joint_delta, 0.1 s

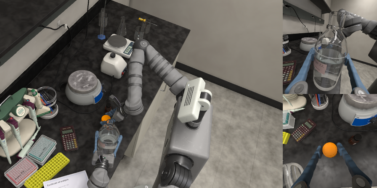R joints 111 30 -111 139 -149 103 87, 445 -107 97, 57 -7 -82, -13 -99 0, 52. L joints 23 59 -32 132 -64 41 -70, 388 55 186, 10 -99 -5, -99 -10 0, 104. Camera 234 866 1478, 3 -66 -75, -97 -22 15

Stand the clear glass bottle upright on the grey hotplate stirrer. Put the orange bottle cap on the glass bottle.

R530602509495548419374484 L611449420481419467620481
